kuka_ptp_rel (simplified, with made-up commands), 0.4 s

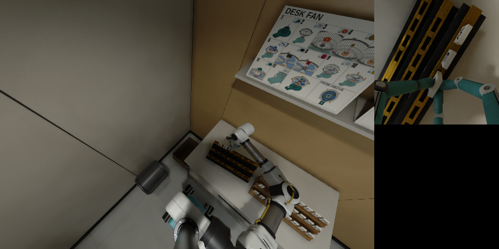R joints 78 15 -82 90 79 -95 65, 584 47 157, -2 1 -100, 99 15 -2, 3, tips 0 -10 198, 4 6 197, -4 6 196. Torso joints 434. Base. Camera 36 43 1127, 41 37 -83, 67 -74 0

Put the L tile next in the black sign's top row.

PTP_REL {A1 -0.66, A2 -0.10, A3 -0.39, A4 -0.29, A5 -0.66, A6 0.60, A7 -0.17}
GRIP(38.4)
